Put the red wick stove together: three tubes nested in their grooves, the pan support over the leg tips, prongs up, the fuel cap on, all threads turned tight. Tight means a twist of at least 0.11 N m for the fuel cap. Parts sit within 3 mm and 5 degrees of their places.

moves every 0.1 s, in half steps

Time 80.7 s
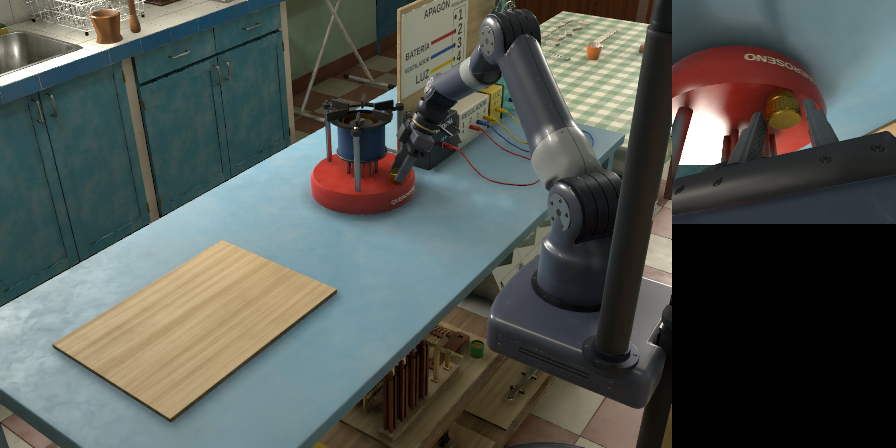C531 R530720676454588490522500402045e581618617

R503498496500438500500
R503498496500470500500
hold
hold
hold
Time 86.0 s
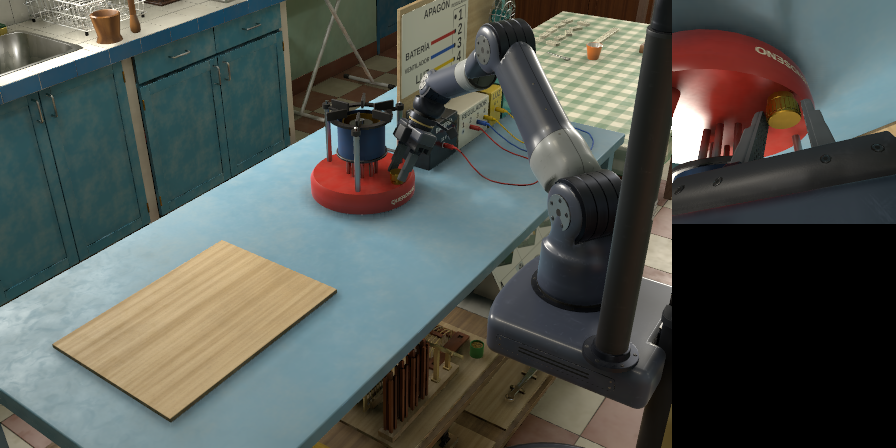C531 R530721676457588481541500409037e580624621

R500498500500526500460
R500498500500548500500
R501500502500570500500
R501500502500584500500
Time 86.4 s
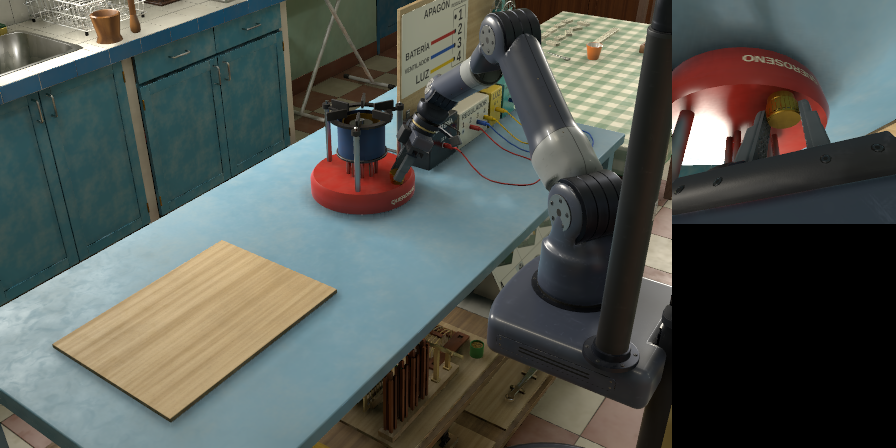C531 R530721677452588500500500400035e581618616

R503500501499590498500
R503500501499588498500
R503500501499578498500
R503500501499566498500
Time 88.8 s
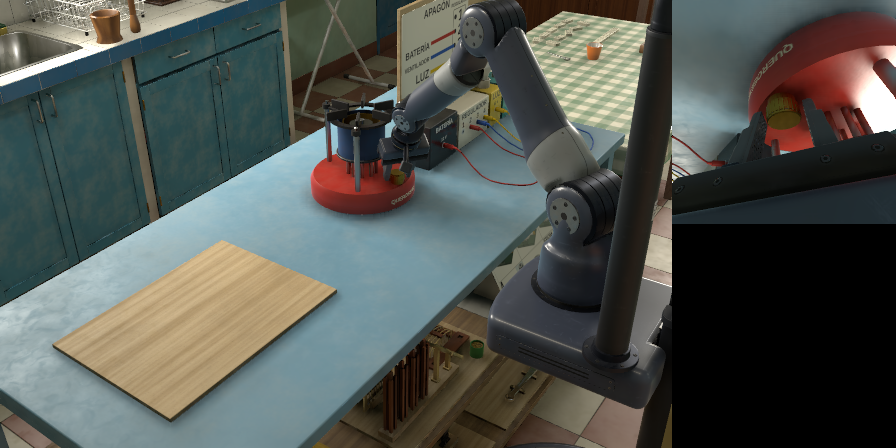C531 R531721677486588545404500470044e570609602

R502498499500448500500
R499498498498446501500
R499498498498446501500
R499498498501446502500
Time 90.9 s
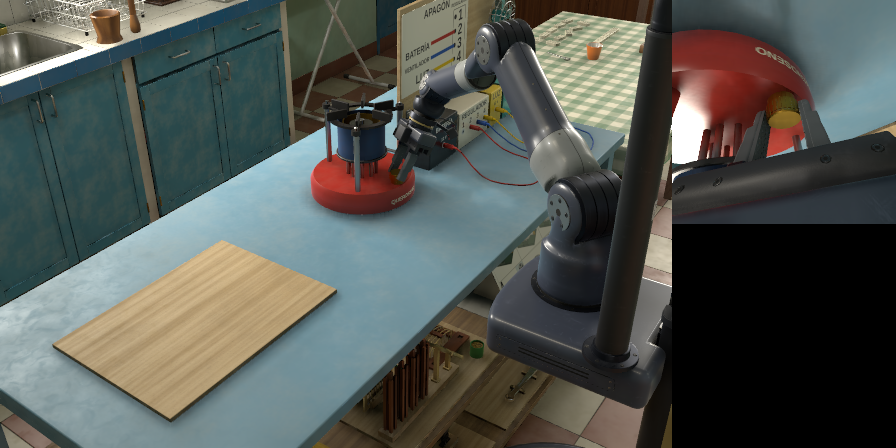C531 R530721676457588481541500409035e580624621

R502498499500530500500
R500498500500554500500
R500498500499574498500
R501500502499588498500
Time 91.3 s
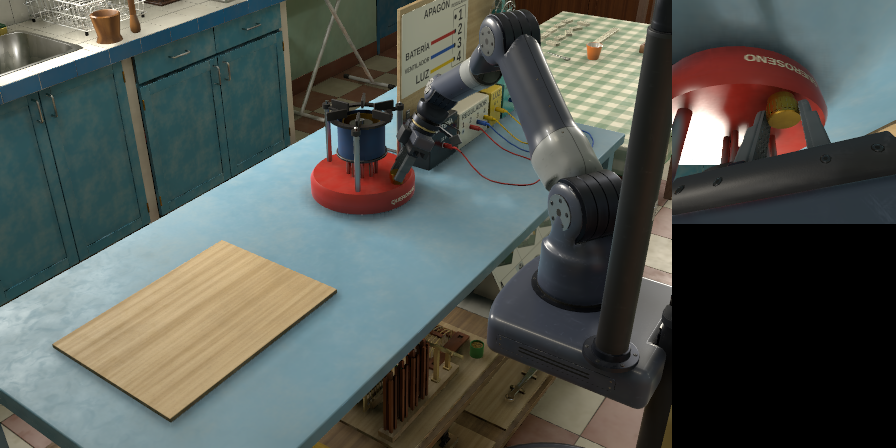C531 R530721677453588497505500400035e581617616

R501500502499592498500
R503500501499588498500
R503500501500574500500
R503500501500562500500
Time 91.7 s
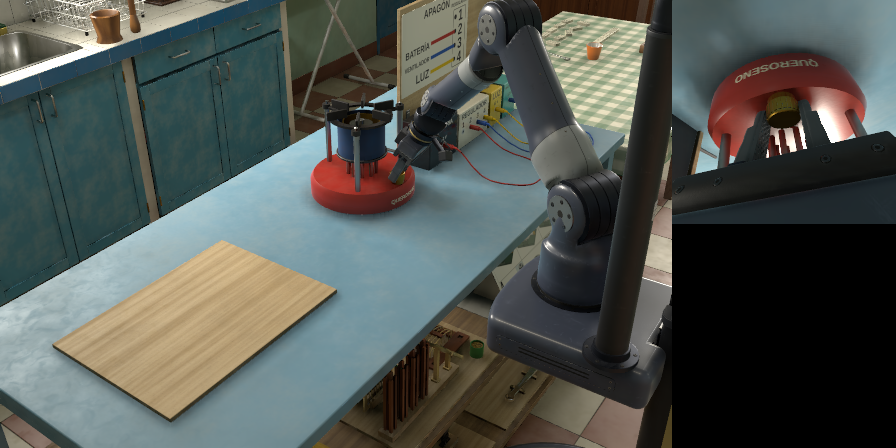C531 R530721677461588526444500417035e578610608

R502500499499558498500
R502500499500556500500
R502500499500554500500
R502500499498552501500
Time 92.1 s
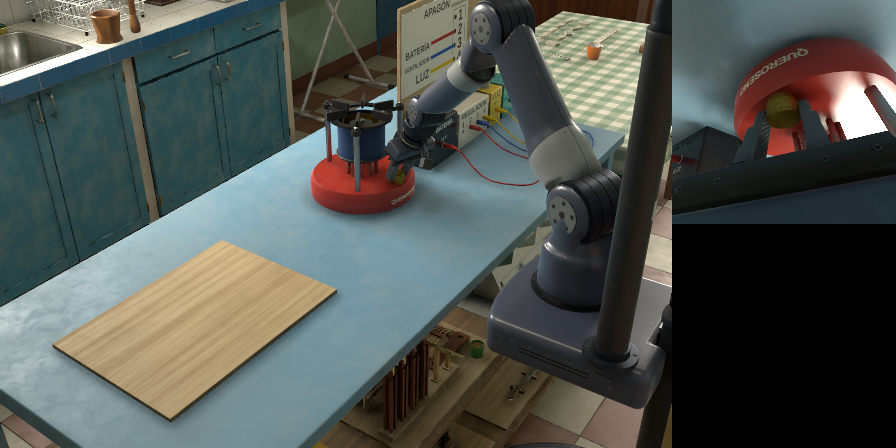C531 R531721677475588540415500447035e574608604

R502500499498554501500
R502500499500558500500
R503500501500560500500
R503500501500562500500
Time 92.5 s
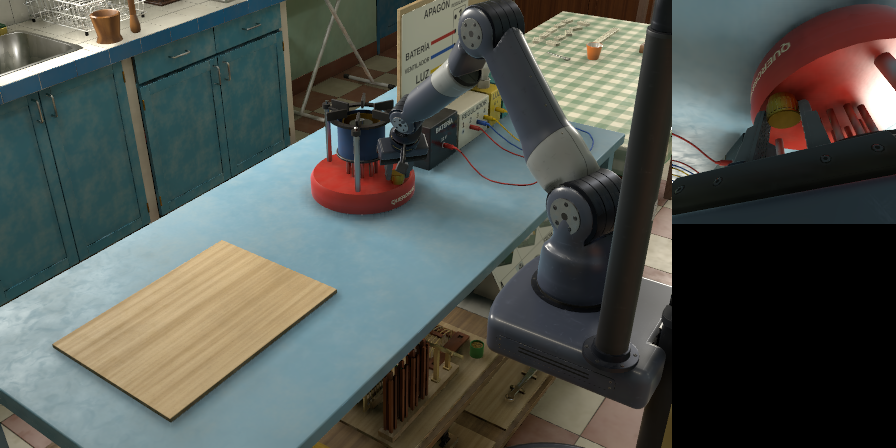C531 R531721677494588547401500487036e568609602

R503500501500562500500
R504500498500548500500
R504498498499524503500
R502498499
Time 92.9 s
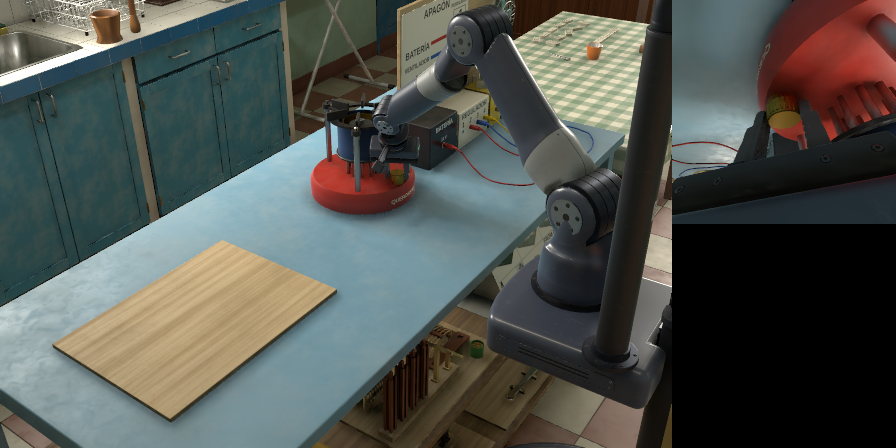C531 R531721677508588546402499518036e564612602

R502498499500504500500
hold
hold
hold
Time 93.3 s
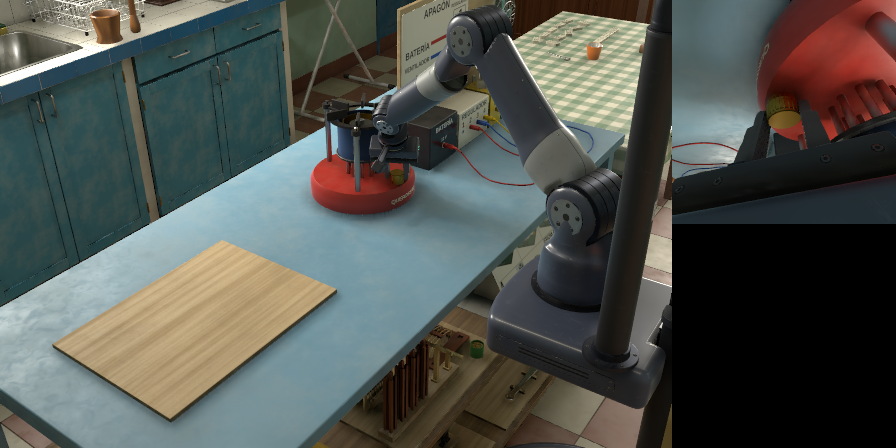C531 R531721677509588546402499519035e564612602

R502498499500500500521
hold
hold
hold
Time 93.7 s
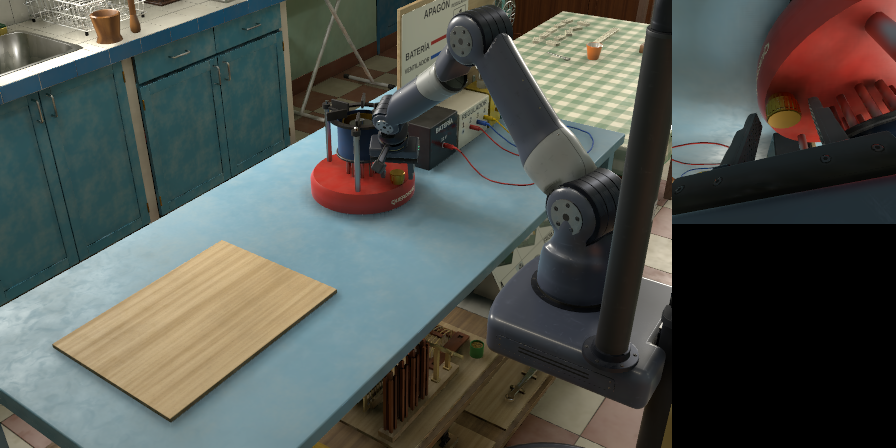C531 R531721677509588546402499519056e564612602

R502500499
hold
R502488499
R502468499
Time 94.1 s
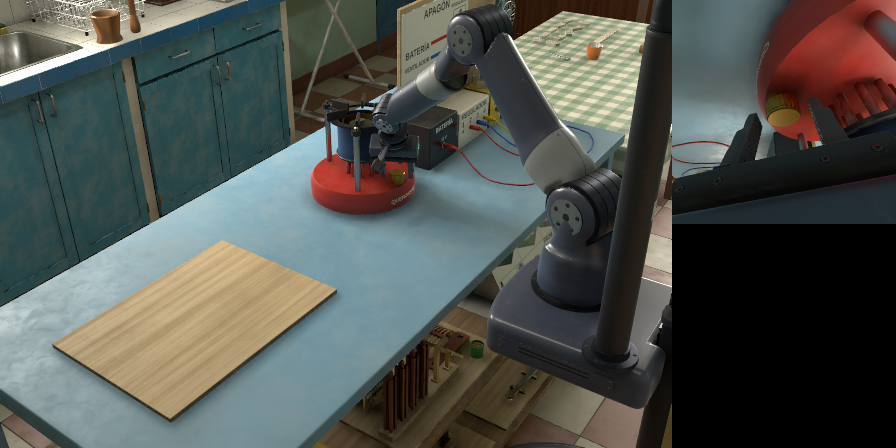C531 R531720677509588546402500519056e564612601

R517456489
R541454470
R563456456
R568460454
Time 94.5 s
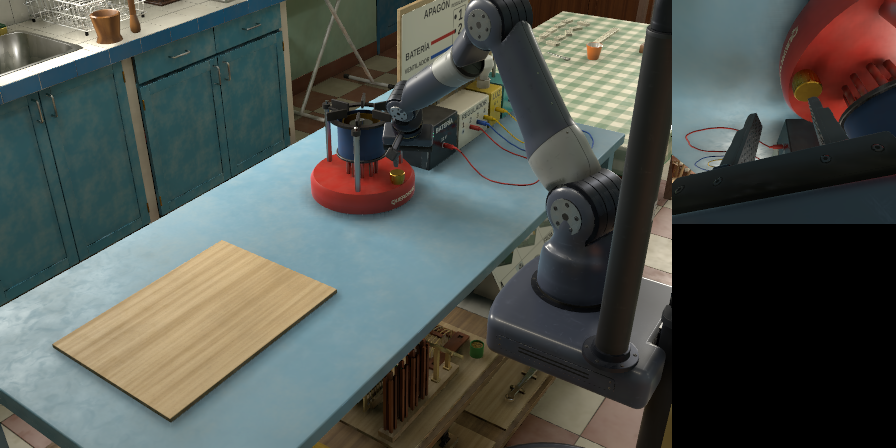C531 R541710671508588547402499519056e571603595

R567464456
R562470463
R552476471
R539482480
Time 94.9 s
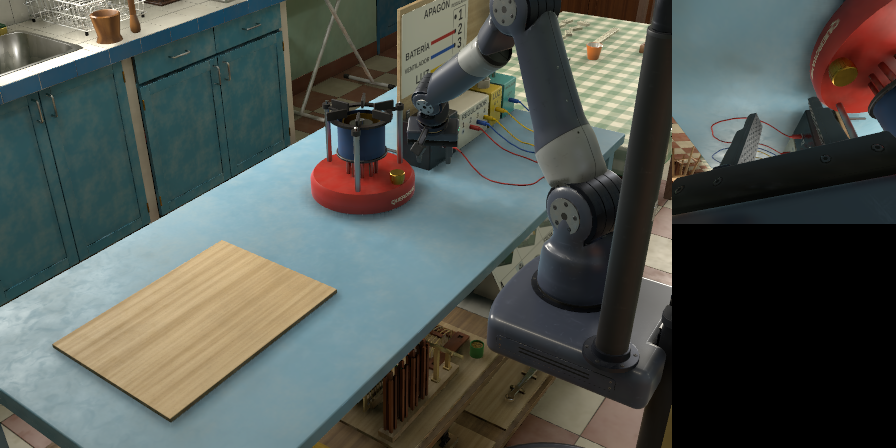C531 R553704664508588547402499519056e580594587

R525488487
hold
R504498498
hold
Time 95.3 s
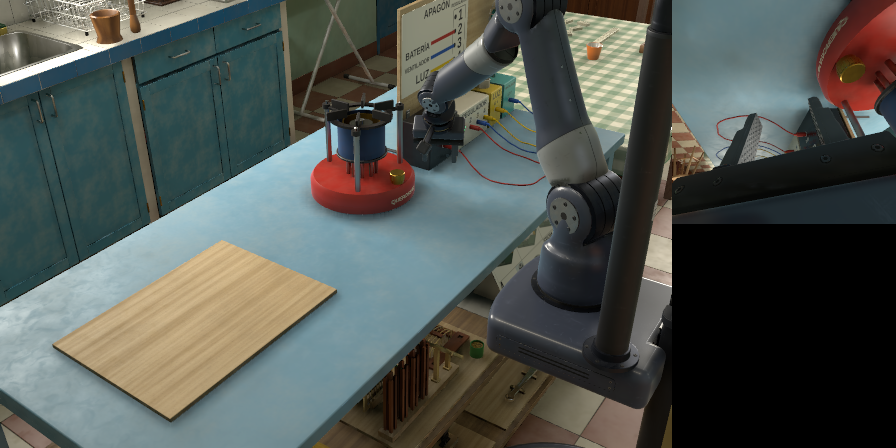C531 R555703663509588546402499519056e582592585

hold
hold
hold
R500500500
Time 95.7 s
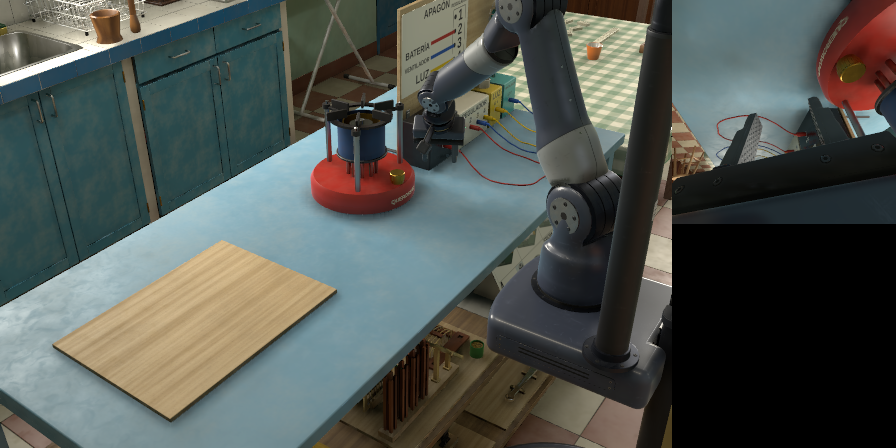C531 R555703663509588546402499519056e582592585

hold
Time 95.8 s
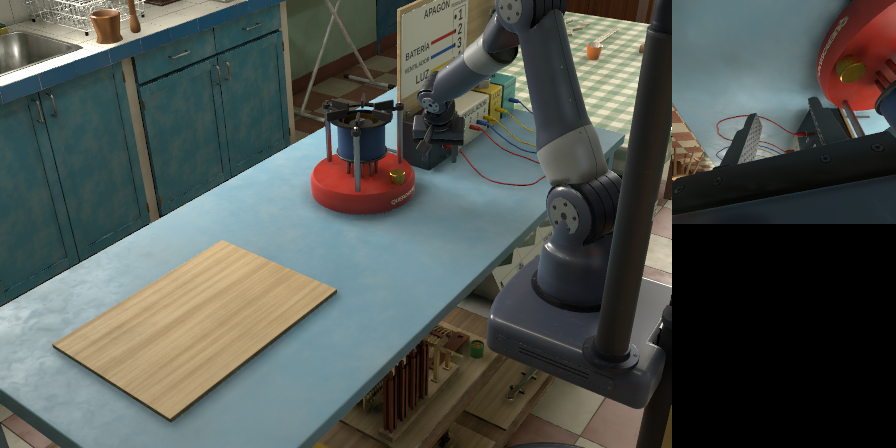C531 R555703663509588546402500519056e582593585

hold
hold
R502500499
done
